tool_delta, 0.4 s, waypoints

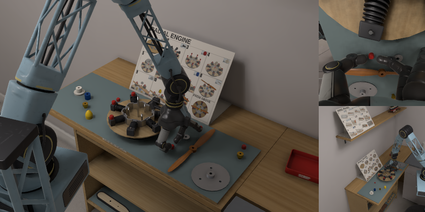R 57 920 1029, 0 100 -1, 64 1 77, 23, tips 0 -24 158, 30 123 158, 0 22 160, -30 125 157. Base. Camera 1844, 1 59 81, 100 -1 0

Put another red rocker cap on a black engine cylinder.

R501500513500500500486t500505500i500502499m500492500 B500500500
